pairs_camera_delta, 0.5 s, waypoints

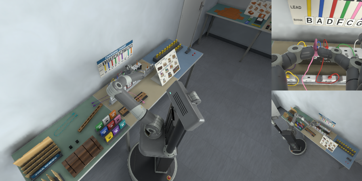R -143 -187 1657, -65 -15 74, 67 -58 47, 5, tips 0 -17 159, 30 95 177, 0 11 161, -30 95 176. Base. Camera 1442, 0 -65 -76

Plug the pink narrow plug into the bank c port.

position x=+5 y=+91 z=+61 grip=-5 thumb thumb_x=+0 thumb_y=+6 thumb_z=-3 index index_x=+0 index_y=-1 index_z=+0 middle middle_x=+0 middle_y=-9 middle_z=-5 ring ring_x=+0 ring_y=+0 ring_z=+0 | base forward=+0 left=+0 turn_left=+0.0
